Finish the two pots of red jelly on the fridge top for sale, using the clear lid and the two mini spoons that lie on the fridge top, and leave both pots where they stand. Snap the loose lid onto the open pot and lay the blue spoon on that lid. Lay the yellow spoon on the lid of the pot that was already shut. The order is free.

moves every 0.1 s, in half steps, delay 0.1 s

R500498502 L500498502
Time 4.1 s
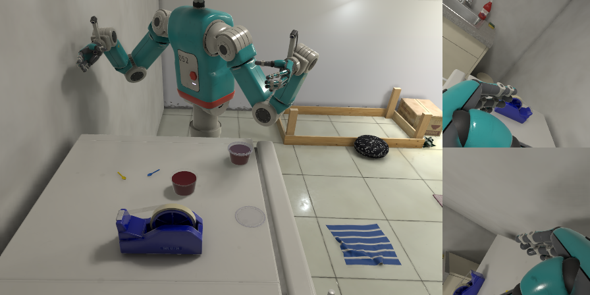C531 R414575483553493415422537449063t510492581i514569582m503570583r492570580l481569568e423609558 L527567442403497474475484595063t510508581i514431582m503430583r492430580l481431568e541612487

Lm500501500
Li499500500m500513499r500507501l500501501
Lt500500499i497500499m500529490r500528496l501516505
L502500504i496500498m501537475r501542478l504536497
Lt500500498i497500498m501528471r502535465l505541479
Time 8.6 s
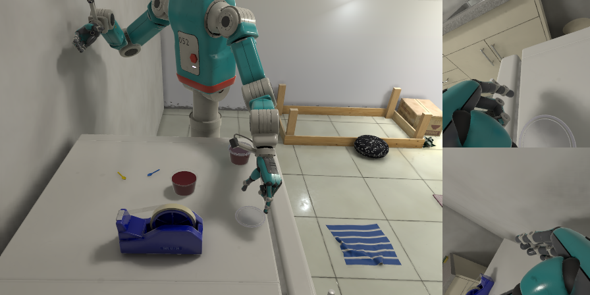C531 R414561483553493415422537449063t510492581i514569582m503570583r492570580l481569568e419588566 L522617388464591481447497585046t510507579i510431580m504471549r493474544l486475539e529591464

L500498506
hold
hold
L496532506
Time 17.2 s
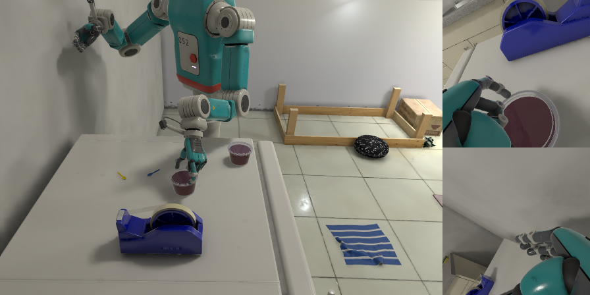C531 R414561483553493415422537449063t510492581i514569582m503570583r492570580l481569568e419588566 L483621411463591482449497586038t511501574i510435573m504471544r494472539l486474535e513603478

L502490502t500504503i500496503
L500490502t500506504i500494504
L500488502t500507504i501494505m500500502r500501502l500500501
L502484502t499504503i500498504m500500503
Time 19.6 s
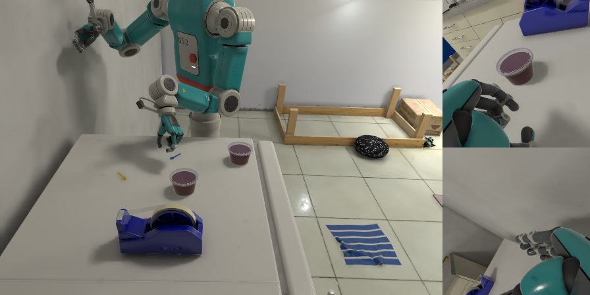C531 R414561483553493415423537449063t510492581i514569582m503570583r492570580l481569568e419588566 L469619437468588466425498566010t511484573i511455573m504471549r493473544l486474539e509607488

L527500536500512500500
L509500511
hold
hold
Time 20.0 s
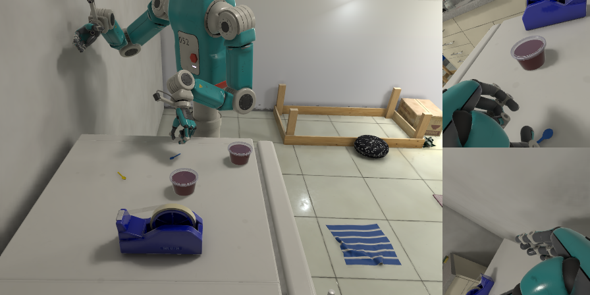C531 R414561484553493415422537449063t510492581i514569582m503570583r492570580l481569568e418588566 L475619445464588469432498573010t511483572i511455573m504471549r493473544l486474539e518607493

L496536502500496500500e500500502
L492566503500492500500e504500498
L496560500500492500500e505498490
L500536500e505498490
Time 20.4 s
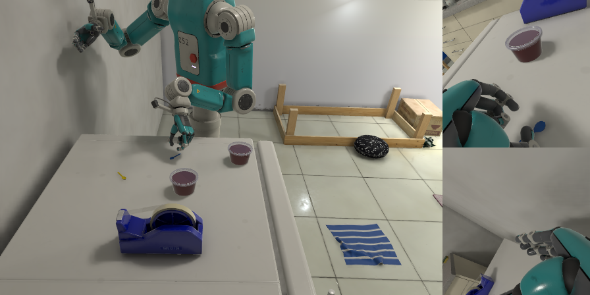C531 R414561484553493415422537449063t510492581i514569582m503570583r492570580l481569568e418588566 L474626445466588468430498571010t511483572i511455573m504471549r493473544l486474539e519607494

L502522500e504500494
L502516500
hold
L502506502i500500501
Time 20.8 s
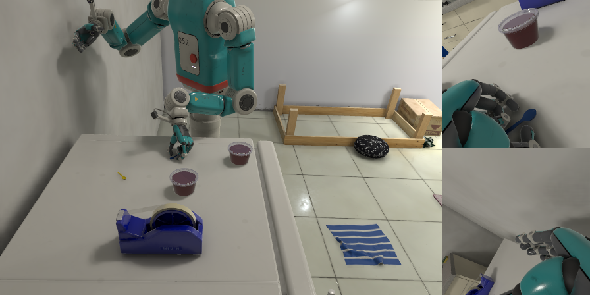C531 R414561484553493415422537449063t510492581i514569582m503570583r492570580l481569568e418588566 L473632445466588467429498570010t511483572i511455572m504471549r493473544l486474539e520607492

Lt500496500i501504501
Li500504501
hold
Li500504501
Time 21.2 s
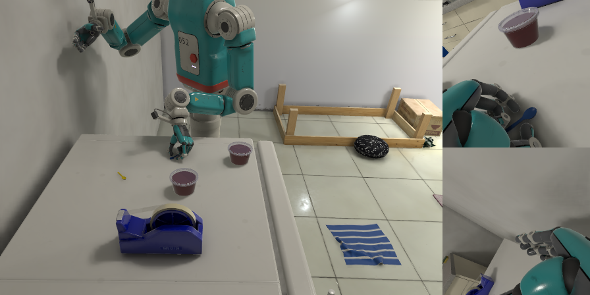C531 R414561484553493415422537449063t510492581i514569582m503570583r492570580l481569568e418588566 L473632445466588467429499570006t512481572i512458572m504471549r493473544l486474539e520607492

Lt499498500
Lt498503500i500503501
Li500503501
Li500503501
Lt499502501i500503501
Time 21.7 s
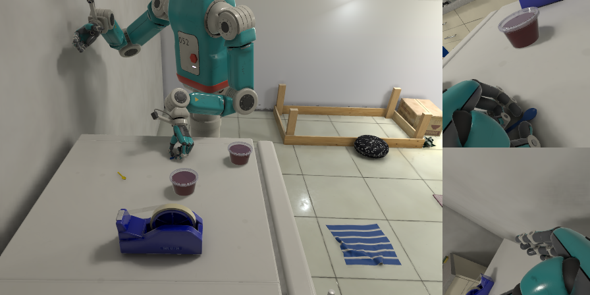C531 R414561483553493415422537449063t510492581i514569582m503570583r492570580l481569568e418588566 L474632445466588467429499570003t512481571i512463572m504471549r493473544l486474539e520607492

Li500503501
Li500503501
Lt500498501i500499501
Lt499495499i500502499m500500499r500500499l501500499
Lt499494499m500500498r500500498
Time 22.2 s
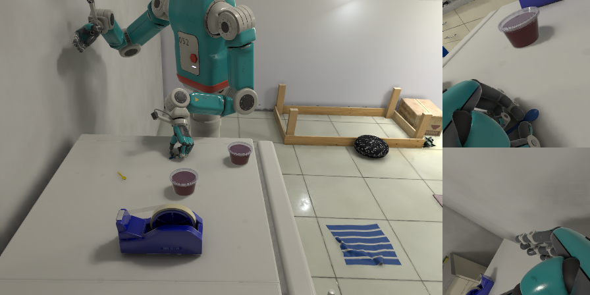C531 R414561484553493415422537449063t510492581i514569582m503570583r492570580l481569568e418588566 L474632445466588467429498570001t512480571i513467572m504471549r493473544l486474539e520607492

L502500500l500500498
L502492500t499497500m500500498r500500498
L502486500
L502480500m500500498r500500498l500500498
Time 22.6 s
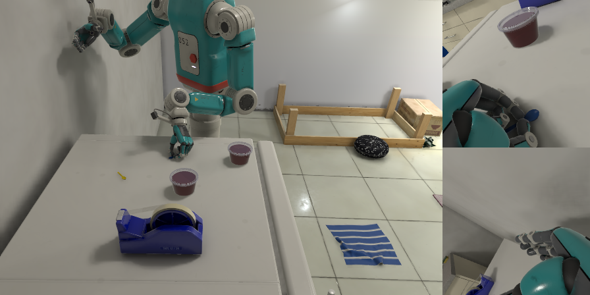C531 R414561483553493415423537449063t510492581i514569582m503570583r492570580l481569568e418588566 L473631445466588468429498570000t511477571i513467572m504471547r494473542l486474537e520607492

L502476500t501498500
L502470502r500499499l500500499
L502474502
L502486500i500503499
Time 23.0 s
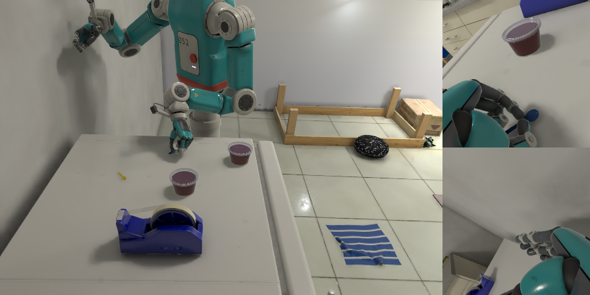C531 R414561484553493415422537449063t510492581i514569582m503570583r492570580l481569568e418588566 L473627445466588468429498570000t512477572i513467572m505471545r494473540l486474536e519607492

Lt500497499i500502500
hold
Lt500496498i500502499
L507488491
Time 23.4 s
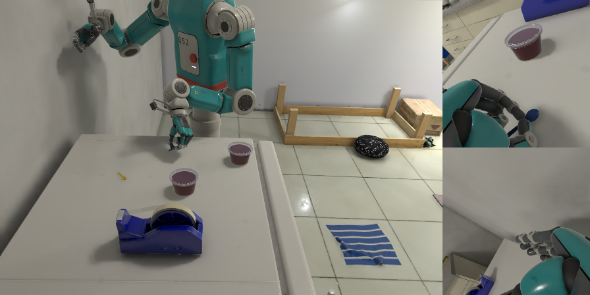C531 R414561483553493415422537449063t510492581i514569582m503570583r492570580l481569568e418588566 L473625445466588468429498570000t512477572i513467572m505471545r494473540l485474536e518607491

L512468475i501503498
L520456450
L530452427e504486446
L537458411e507480439
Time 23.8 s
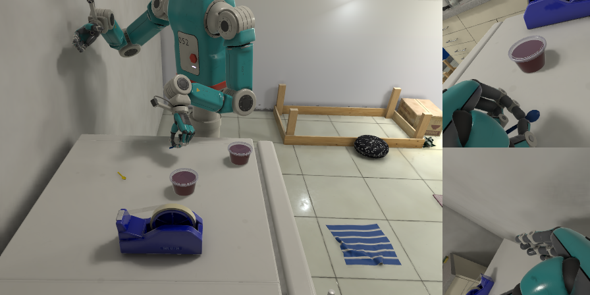C531 R414561484553493415422537449063t510492581i514569582m503570583r492570580l481569568e418588566 L475619439466588468429498570000t512477572i513467572m505471545r494473540l485474536e518606488

L540468401e507476441
L539484409e506478451
L532498425e505482463
L522504450
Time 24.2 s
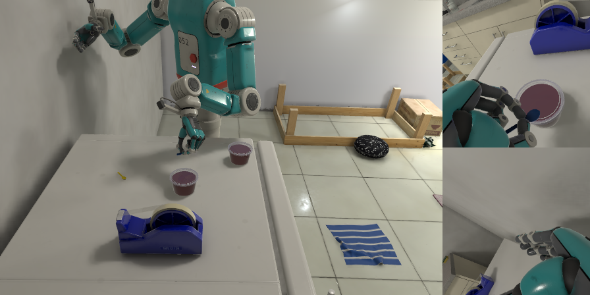C531 R414561483553493415422537449063t510492581i514569582m503570583r492570580l481569568e419588566 L483613420466588468429498570000t512476572i514467572m505471545r494473540l485474536e520602476

L510502479
hold
hold
L502500502
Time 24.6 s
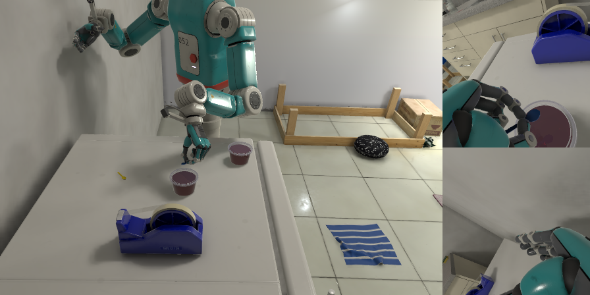C531 R414561483553493415422537449063t510492581i514569582m503570583r492570580l481569568e419588566 L486614413466588468429498570000t512476572i514467572m505471545r494473540l485474536e521600473

L502500502
L496510498
L487526489
L487532487
L493526492
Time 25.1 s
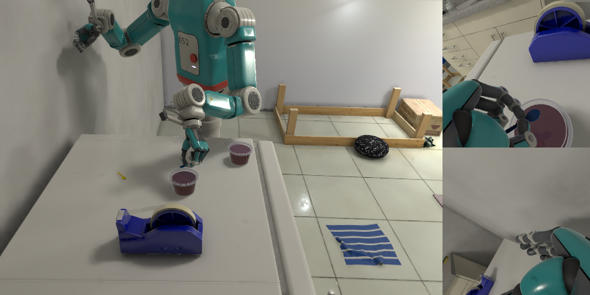C531 R414561483553493415422537449063t510492581i514569582m503570583r492570580l481569568e419588566 L484616412466588468429498570000t512476572i514467572m505471545r494473540l485474536e519600473

L500518500
L502512502
Lt501498499i500502499
L500500502t501500500i500501500
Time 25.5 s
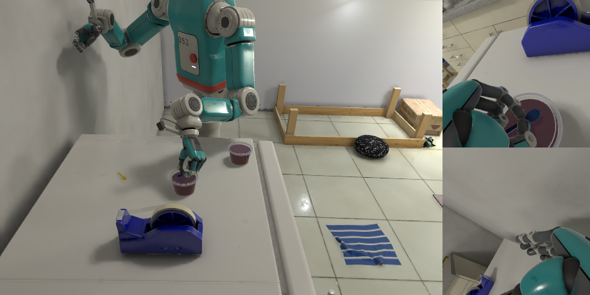C531 R414561483553493415422537449063t510492581i514569582m503570583r492570580l481569568e419588566 L483621411466588468429498570000t512476572i514467572m505471545r494473540l485474536e518601473

Lt500502500i500498500
Lt499505500i500495500
L502498502t499508500i500488500m500500501r500500501l500500501
Lt499505500i498490500m500500503r500501502
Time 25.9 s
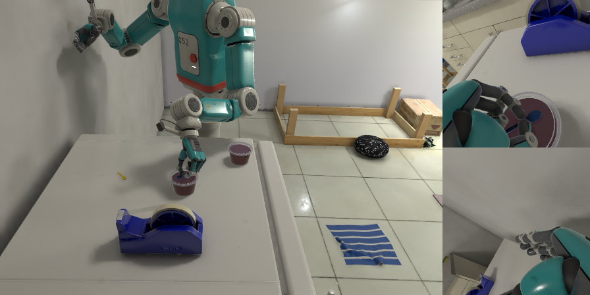C531 R414561483553493415422537449063t510492581i514569582m503570583r492570580l481569568e419588566 L483621411466588468429498570000t512478572i514466572m505471545r494473540l485474536e518601473

Lr500501502
Lm500500503r500501503l501501503
Lr500500502
hold
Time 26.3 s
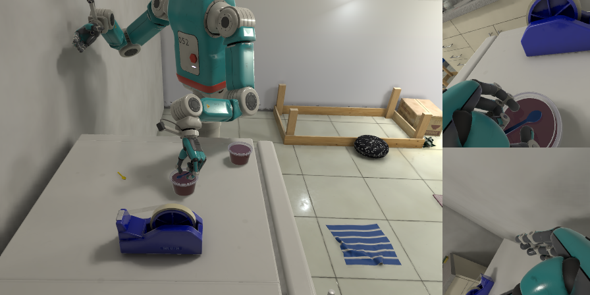C531 R414561483553493415422537449063t510492581i514569582m503570583r492570580l481569568e419588566 L483621411466588468429498570009t511483572i512456572m505471548r494474542l486474537e518601473

Li499499501
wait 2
L502490502
L502480502
L502468502
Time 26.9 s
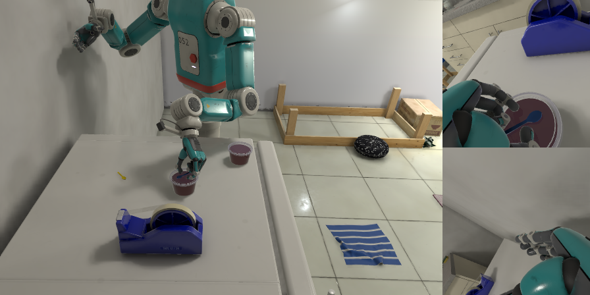C531 R414561483553493415422537449063t510492581i514569582m503570583r492570580l481569568e419588566 L483621411466588468429498570010t511483572i511455573m505471549r494473543l486475539e518601473

L500462502500502500500
L492470503500516500500
L482482503500530500500
L476490506500538500500
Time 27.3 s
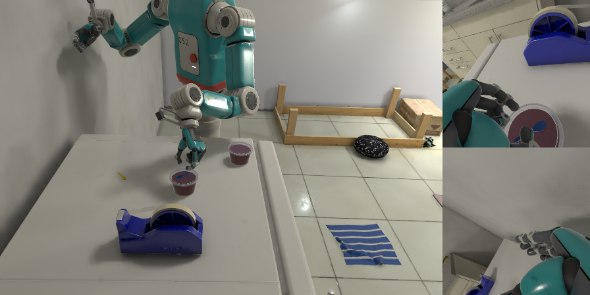C531 R414561483553493415422537449063t510492581i514569582m503570583r492570580l481569568e419588566 L482614411465588469432498573010t511483572i511455573m505471549r494473543l486475539e518600472

L472492506500538500500e513490489
L468494506500538500500
L468494506500538500500
L469496508500538502500
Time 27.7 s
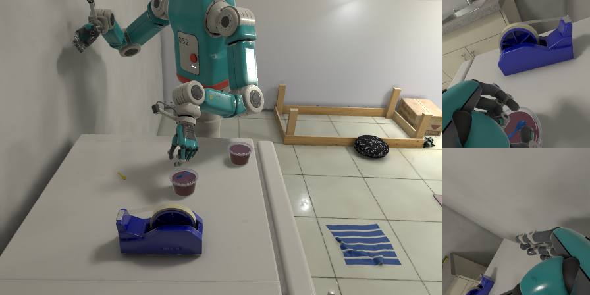C531 R414561483553493415422537449063t510492581i514569582m503570583r492570580l481569568e419588566 L476612412458588480455498589010t511483572i511455573m505471549r494473543l486475539e521598470

L469498508500538502500
L466500507500538500500
L466500507500538500500
L468500506500538500500
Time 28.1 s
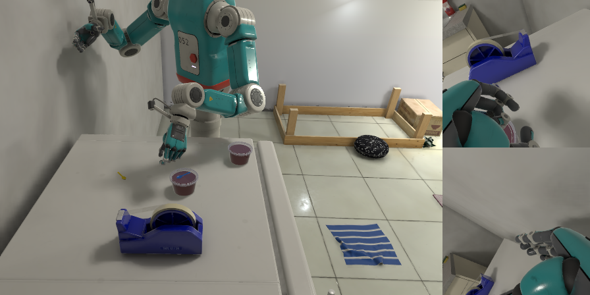C531 R414561483553493415422537449063t510492581i514569582m503570583r492570580l481569568e419588566 L469612414454588493481498598010t511483572i511455573m505471549r494473543l486475539e521597468

L468502506498538500500
L468502506500538502500
L468504506500538502500
L468504506500538500500
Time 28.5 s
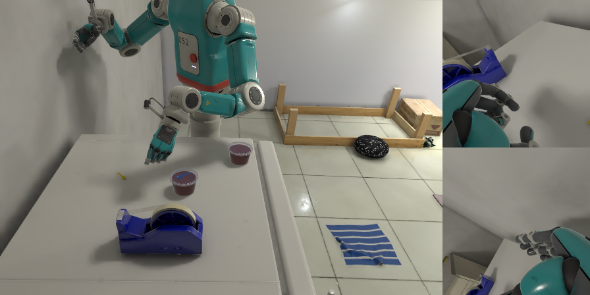C531 R414561483553493415422537449063t510492581i514569582m503570583r492570580l481569568e419588566 L461613415453588506510498600010t511483572i511455573m505471549r494473543l486475539e520595465

L467506509500538500500
L467508509500538500500
L468510506500538500500
L470512506500538500500
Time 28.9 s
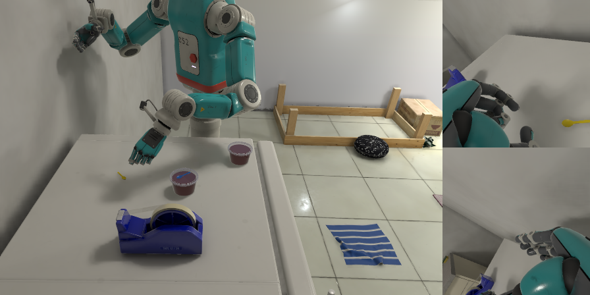C531 R414561483553493415422537449063t510492581i514569582m503570583r492570580l481569568e419588566 L454615416457588519537498593010t511483572i511455573m505471549r494473543l486475539e517592461

L472514506500538500500
L478514506500538500500
L484512505500536502500
L492506505498524502500
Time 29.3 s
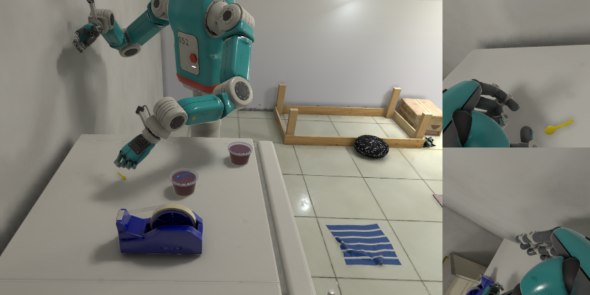C531 R414561483553493415422537449063t510492581i514569582m503570583r492570580l481569568e419588566 L448618417464588530561498579010t511483572i511455573m505471549r494473543l486475539e511589458

hold
hold
hold
L502500502
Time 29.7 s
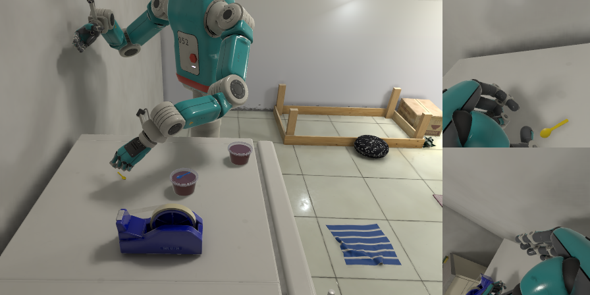C531 R414561483553493415422537449063t510492581i514569582m503570583r492570580l481569568e419588566 L447619418467588533569499572010t511483572i511455573m505471549r494473543l486475539e508588457

L500502504
L493514513
L486530521
L486540521500498498500
